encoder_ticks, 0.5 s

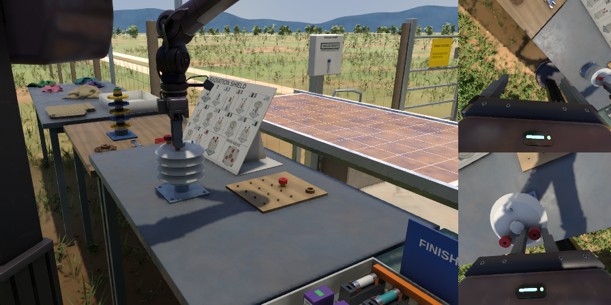R joints 98 39 -127 127 -61 -14 -134, 317 -149 162, 0 0 -100, -80 -60 0, 32. L joints -26 136 32 105 -75 38 133, 461 318 442, 0 0 -100, 0 -100 0, 110. Torso joints 915. Base. Camera -511 -593 440, 89 32 -32, 34 -94 0
3159,2487,608,3496,1360,1893,522,32,1753,3591,2412,3241,1193,2477,3561,110,915,0,0,2048

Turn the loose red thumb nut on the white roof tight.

3156,2485,610,3494,1357,1892,393,0,1753,3591,2412,3241,1194,2476,3562,110,916,0,0,2048
